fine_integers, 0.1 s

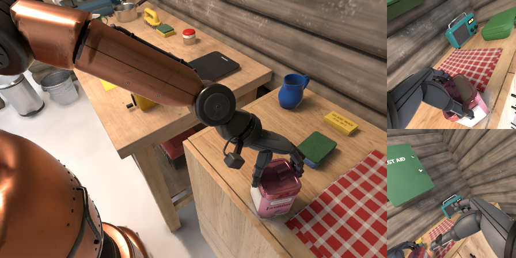R 328 -458 244, 87 48 -10, 49 -86 13, 81, tips 13 -10 103, 18 89 104, 3 90 105, -11 90 102. L 566 -290 111, -5 -29 -95, -91 40 -7, 76, tips 16 8 104, 17 -80 105, 3 -80 105, -11 -79 102. Camera 322 -424 526, 32 61 -73, 83 -55 -10
32820,-45763,24387,-20528,-6644,-19241,8060,1251,-1033,10330,1776,8897,10428,329,8961,10529,-1056,8988,10219,56611,-29023,11114,15795,-24506,3253,7598,1614,837,10395,1712,-8019,10480,332,-8024,10531,-1065,-7933,10191

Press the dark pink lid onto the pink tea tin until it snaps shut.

32865,-45779,24357,-20529,-6645,-19236,8060,1251,-1032,10330,1776,8897,10428,329,8961,10529,-1056,8988,10219,56422,-29039,10866,15809,-24485,3071,6078,1514,-3463,10395,1712,-5319,10380,332,-6623,10431,-982,-7322,10231
